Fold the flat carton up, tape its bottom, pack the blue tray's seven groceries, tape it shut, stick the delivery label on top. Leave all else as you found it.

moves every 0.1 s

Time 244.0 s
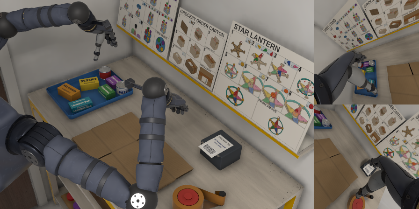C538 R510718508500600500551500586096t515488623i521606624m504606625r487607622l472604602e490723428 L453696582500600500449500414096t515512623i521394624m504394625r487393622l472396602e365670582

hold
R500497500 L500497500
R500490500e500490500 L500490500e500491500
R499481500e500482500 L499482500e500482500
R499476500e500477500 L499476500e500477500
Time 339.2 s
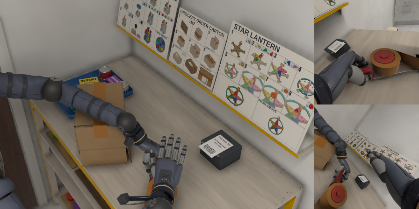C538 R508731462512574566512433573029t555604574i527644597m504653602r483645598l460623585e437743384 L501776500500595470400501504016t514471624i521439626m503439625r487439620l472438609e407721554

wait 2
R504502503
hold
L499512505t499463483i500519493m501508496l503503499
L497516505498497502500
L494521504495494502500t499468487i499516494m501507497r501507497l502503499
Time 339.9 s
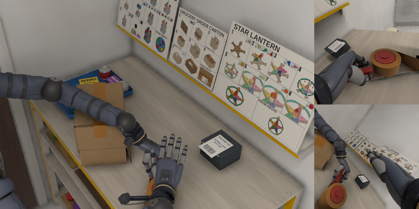C538 R508731462512574566512433573029t555604574i527644597m504653602r483645598l460623585e438743385 L500776499501595468400502502016t515471624i523440626m504440625r487439620l473438609e407721554

L494524505496495502500t498486496i498507498m500503499r501503499l500501500
L506504503499500501500t499500500i498499500m499499500r500499500l499500500
Lt499502500i500498500m499498500r500498500l499498500
Lt499502500i500497500m500497500r499496500l499496500
Lt500502499i500496499m500496500r500496500l499496500
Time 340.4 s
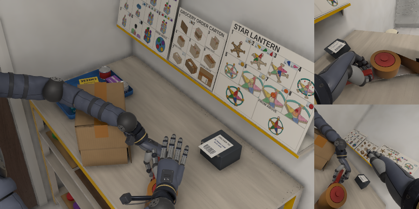C538 R509732463512574566512433573029t555604574i527644597m504653602r483645598l460623585e438744385 L502775499501594467400502502023t514474624i521437626m503437625r487437620l471435609e407721554

L497507504t500508499i500490499m500490500r500489501l500491500
Lt501509500i500487500m500487500r500488501l500487500
Lm501490500
Lr500495501l502493500e502490503
Le505481505
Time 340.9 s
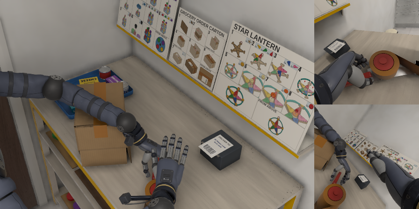C538 R509731463512574566512433573029t555604574i527644597m504653602r483645598l460623585e438743385 L501775498501594467400502502044t515483624i521424626m504424625r487424621l472421609e407720555

Lt500499500r501499500e506479504
Lt500499500e506480502
Le506480500
Le506480498
Le504483498
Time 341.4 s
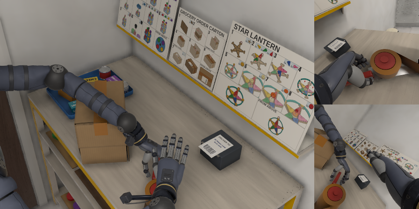C538 R509732463512574566512433573029t555604574i527644597m504653602r483645598l460623585e438743385 L501777500501594467400501502044t515483624i521424626m504424625r488423621l473421609e410708556

hold
hold
L500500500
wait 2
Rt503498502i500498502m500500501
Rt519481512i498490510m500494507r500498502
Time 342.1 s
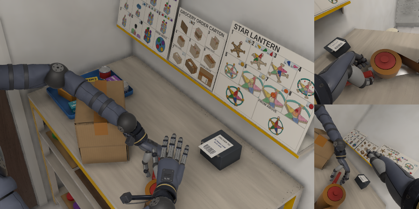C538 R509732463511574566512433573030t557603575i527642598m504653602r483644598l460623585e438743385 L501777500501594467400501502044t515483624i521424626m504424625r488423621l473421609e411706555

Rt522453530i496479519m500480516r502489510l502497504
Rt501424544i495471522m500465520r503479517l506492510
Rt457409541i496472518m500463516r504473518l510484515
Rt445426523i498481510l510484513
Rt456455505m500486503r502483507l506490508
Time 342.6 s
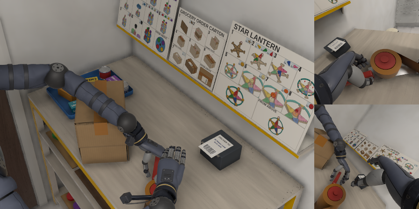C538 R509732463511574566512433573094t532500626i521608623m504611625r487616618l470607600e438743385 L501777500501594467400501502044t515483624i521424626m504424625r488423621l473421609e411706555

Rt480479497r501489504l503496503
Rt490492497
R497500502t493510500i500491501m499490500r500489501l501494504 L500492500t500504500i500496500m500496500r500496500l500496500
R491500506499498501500t495516501i500488501m499487500r500487500l501491505 L500478500e497495508
R487500509498497501500t498516501i500487501m500488500r500488500 L497462503t500491500i500510500m500509500r500509500l500509500
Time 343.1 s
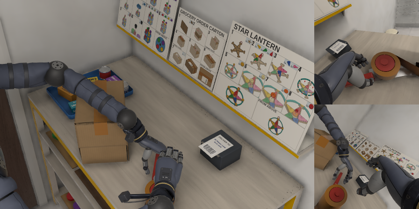C538 R507732465510575565512434574081t515500624i521596625m504597625r487597621l472598606e437743385 L501771500501594467400501502050t515485624i521421626m504421625r488420621l473418609e411705557

R485499510497497501500t499513500i500488500m500488500r500487500l501492504 L492450507499501500500t500487500m500512500r500512500
R482499511497497501500t500512500i500488500m500488500r500487500l500490503 L485445513497503500500i500513500m500512500r500512500l500511500
R479499513497496501500t500511500i500489500m500488500r500487500l500490502 L476448520495504501500t500489500i500509500m500512500r500512500l500511500e479474539
R476499516497495501500t500511500i500488500m500488500r500488500l500488501 L469452525494505501500t500492500i500507500m500505500r500504500l500505500e474478542
R475499518497495501500t500510500i500488500m500488500r500488500l500488500e500500500 L466454527493506501500t500497500i500506500m500506500r500505500l500505500e470483541
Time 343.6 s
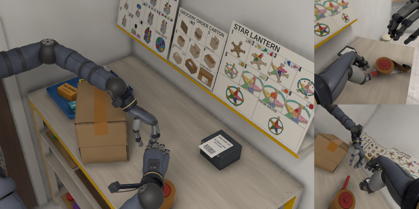C538 R497732471504578562508438578050t515516624i521580625m504581625r487581621l472584609e437743384 L492745507499592461400501507016t515469624i521437626m504438626r488437622l472435610e402692574

R474500518497495501500t500509500i500488500m500488500r500488500l500488500e500500499 L463456527493507500500t500497500r500503500l500504500e466487539
R474499517497496501500t500509500i500488500m500488500r500488500l500488500 L461458525494506499500t500494498i500505498m500504499
R474499516498496501500t500509500i500488500m500488500r500488500l500488500 L459459524495506498500t500498500i500501500m500501500
R474499516498496501500t500510500i500494500m500489500r500493500l500489500 L456461523495506498500
R474499517498496500500t500503500i500494500m500494500r500495500l500495500 L455462523494506497500
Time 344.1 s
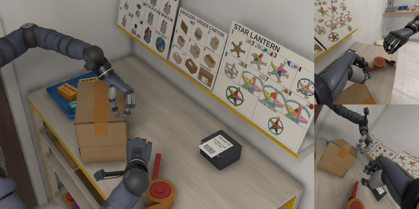C538 R482731481498582558502442582016t515531624i521562626m504561626r487562621l472564609e437743383 L468720522497588452402507518009t515465624i521441626m504441625r488440621l472438609e382686594

R474499517498497500500t500503500m500497500r500497500l500497500 L454463523494506496500
R474500517499497500500t500502499i500498499m500499499 L454465525495506495500e451499523
R474500516499497500500t501512497i500494498m500496499 L455466529495506494500e450499519
R474500516499498500500t500503499i500498499m500499499 L463471537496506493500
R474499517499498500500t501509497i500494499m500497499 L474480547497506492500
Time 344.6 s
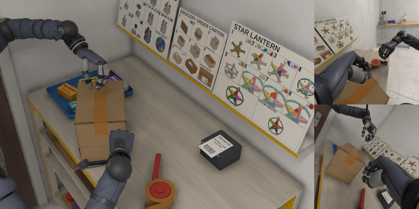C538 R467731490495583555498445583004t516538623i521557624m504558625r487560621l472562609e437744385 L446702538502584445406520527010t515466624i521441626m504441626r488440621l472439609e355687606

R474499517t499496502i500503501m500502501 L486490556498505491500
R474500517500499499500t500502500i499500500m500499500 L496499562500504489500
R474500517t499495502i500504501m500502501 L500505563502503488500
R475501516501499499500 L500507562503503488500e485511501
R475502516 L498508561504502488500e487509500
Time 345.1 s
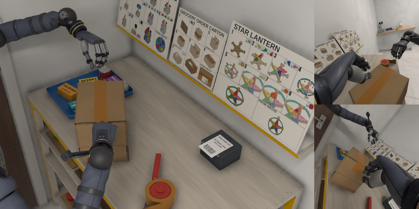C538 R454732499496583555495444583008t515536624i521559625m504559625r487560621l472562609e437747389 L444703571516583446414539534010t515466624i521441626m504441626r488440621l472439609e342695608

R475503516501500500500e496511512 L497508561505502487500e491509500
R475505516502500499500 L495511561506502487500e495509500
R478508516 L494513560508502486500e497508500
R484513514 L490522552510501486500
R490522512 L483535540511500487500
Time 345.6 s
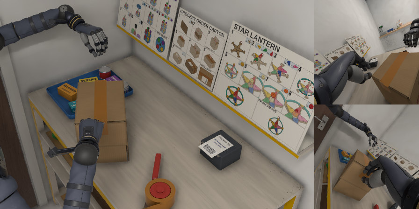C538 R443737508496582557495443582009t515535624i521559625m504559625r487560621l472562609e434753395 L441712602536583457427554542010t515466624i521441626m504441626r488440621l472439609e338700608

R494526510 L478547525510500489500
R496527509 L477554511509501491500
R497524508 L483559499507501493500
R499521506 L493560490
R500518505 L500554486
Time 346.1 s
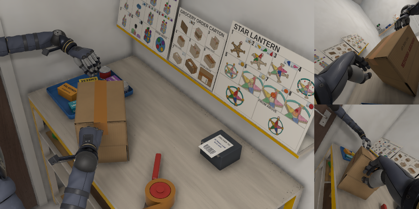C538 R441749512497582557495443582009t515535624i521559625m504559625r487560621l472562609e428758396 L433742605546582466434558549010t515466624i521441626m504441626r488440621l472439609e325710605

R500517505 L502543487
R500512503 L501528491
R500505501 L500512495
hold
hold
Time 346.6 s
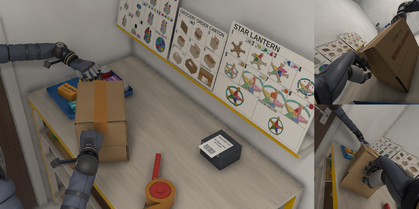C538 R441754513496582557495443582009t515535624i521559625m504559625r487560621l472562609e426759396 L434752602546582466434558549010t515466624i521441626m504441626r488440621l472439609e326715604

R500500500
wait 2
R498499499
R497498498
R497499498
hold
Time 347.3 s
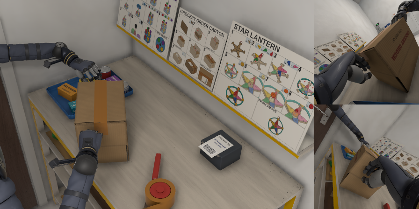C538 R440753513497582557495443582009t515535624i521559625m504559625r487560621l472562609e425759396 L434751602546582466434558549010t515466624i521441626m504441626r488440621l472439609e326715604

hold
hold
R500500502 L500500497
R501500506501500500500 L500500494
R501500510 L501500491
R501500511 L501500489
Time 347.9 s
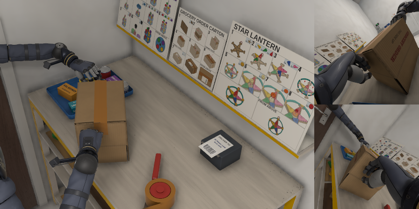C538 R440753515496582558495442582009t515535624i521559625m504559625r487560621l472562609e426760398 L434751599546582466434557549010t515466624i521441626m504441626r488440621l472439609e325715604

R500499510 L501500489
R501500508 L500500492
R506500506 L501500495
R511499505 L502500497500500500500i500499500
R517499506m500504501 L503501497
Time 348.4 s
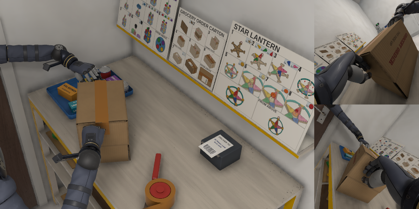C538 R442753519497582558495442582007t515535624i521559625m504555624r487560621l472562609e428760403 L434751596546582466434557549009t515466624i520444625m504441626r488440621l472439609e324715604

R522499507e509497510 L504502497i501496500
R524499507m500507502 L504502496
R523499508m500508503 L504502495i501494501
R523499509m500509503 L505503495i501492502
R523499509m500510503 L505503494i501490503
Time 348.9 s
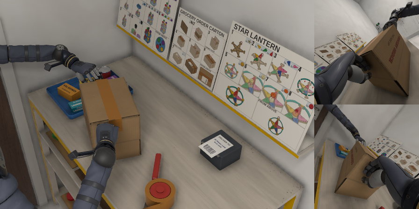C538 R455753522497582558495442581006t515535624i521558625m504554623r487560621l472562609e433758407 L436751596547582466434558548007t515466624i520446623m504441626r488440621l472439609e325715604

R523499509m499511504 L505503494i502489503
R522498510i500503501m499512504 L505504494i502488503
R522498510m499513504 L505504493i502488503
R521499510i501505502 L504504493i502487503
R521499510i501506502m500513504 L505504493i502487503
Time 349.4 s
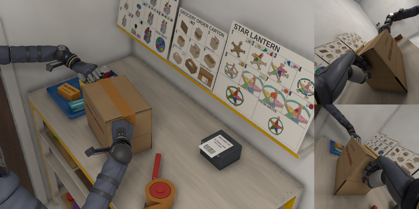C538 R468752525497582558496442581006t515535624i520556624m504557624r487560621l472562609e439755412 L438751596547582466434558548008t515466624i521444624m504441626r488440621l472439609e327716604

R521498510i501507502m500513504 L506504493i502487503
R522498511i501508502 L506504493
R521498511i501509502 L505504493i502488503
R521498510i501509502 L505504493i501488503m500499500
R520498510i501510502 L505503493
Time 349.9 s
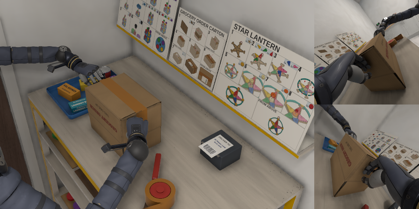C538 R481752529497582558496442582010t515535624i521557625m504564627r487560621l472562609e445751419 L439752595547582466434558548010t515466624i522440626m504442625r488440621l472439609e328717604

R516499509m500505501 L505503494m500498500
R512500506i501510502m500502500 L504502496
R510499499m499500500 L499502502
R509499492i501510502m500497499 L494502508i500492501
R510499487i501507502m500493498 L491501513i500496500
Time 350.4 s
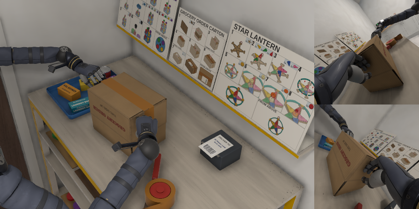C538 R488751529496582558495442581016t515535624i522565626m503566627r487560621l472562609e448749423 L439753596546582466434558549015t515466624i522431628m504440625r488440621l472439609e329717604

R509500486i500498500m501493498 L490500513i499506498
R506500491i499493499 L494499508i499509498m500501500
Ri499492498 Li499508498
hold
R500500500 Li500502500
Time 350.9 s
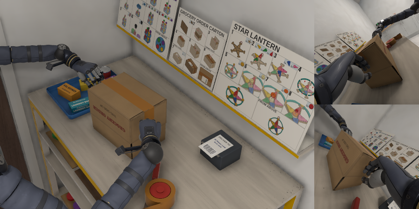C538 R491751526496582558495442582010t515535624i521560625m504560625r487560621l472562609e448749421 L437753599546582466434557549010t515466624i521440625m504441625r488440621l472439609e327717604

L499500500
R498500499 L498500499 B501500500
R497500498 L496500498 B503500500
R495500497 L495500497 B506500500
R494500496 L494500497 B508500500
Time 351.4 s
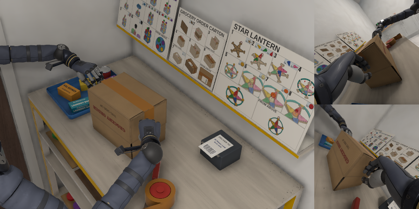C538 R490751525497582558495442581010t515535624i521559625m504560625r487560621l472562609e449749420 L436753599546582466434558549010t515466624i521440626m504441625r488440621l472439609e327716604

R492501495 L493500495 B509500500
R490501494 L490500494 B511500500
R488499494 L488500494 B513500500
R488500494 L487500494 B514500500
R488501493 L487500493 B515500500
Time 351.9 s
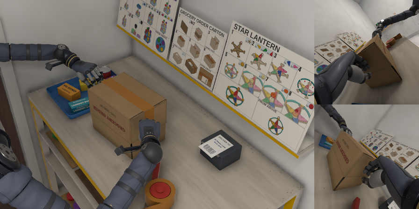C538 R490751525497582558495442582010t515535624i521559625m504560625r487560621l472562609e451751418 L436753599546582466434557549010t515466624i521440626m504441625r488440621l472439609e326714607

R487501492 L487500492 B516500500
R486499492 L487500492 B516500500
R486500492 L486500492 B515500500
R486500493 L486500493 B515500500
R486500493 L487500493 B515500500
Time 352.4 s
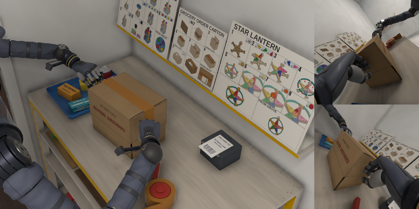C538 R490752525497582558495442582010t515535624i521559625m504560625r487560621l472562609e455753416 L436753599546582466434557549010t515466624i521440626m504441625r488440621l472439609e326710610

R488499493 L488500493 B514500500
R490500494 L490500494 B512500500
R491500495 L491499495 B510500500
R492500496 L492499495 B508500500
R494499497 L493500496 B507500500
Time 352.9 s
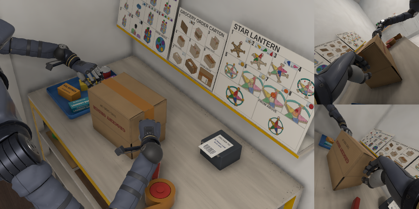C538 R490751525497582558495442581010t515535624i521559625m504560625r487560621l472562609e458753415 L436753599546582466434557549010t515466624i521441626m504441625r488440621l472439609e327705612

R496500498 L496500498 B505500500
R498501499 L498500499
R499500499
hold
hold
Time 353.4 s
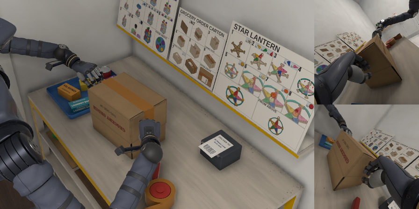C538 R490751525497582558495442582010t515535624i521559625m504560625r487560621l472562609e459753414 L436753599546582466434558549010t515466624i521441626m504441625r488440621l472439609e327704613

hold
R502500500500499501500t500498500i500501500m500501500r500502500l501501500 L500500501499501500500t500501500i500499500m500499500r500499500l500499500
R510498501498494505500t500490500i500510500m500510500r500510500l500509500 L499498505495503497500t500509500i500491500m500491500r500491500l501492500
R519495502498487509500t500482500i500518500m500514500r500513500l498517500 L497495510491506493500t500518500i500483500m500482500r500487500l500483500e507518499
R526494502503481512500t500481500i500519500m500519500r500518500l500518500 L497494515487508490500t500519500i500481500r500482500e510531496
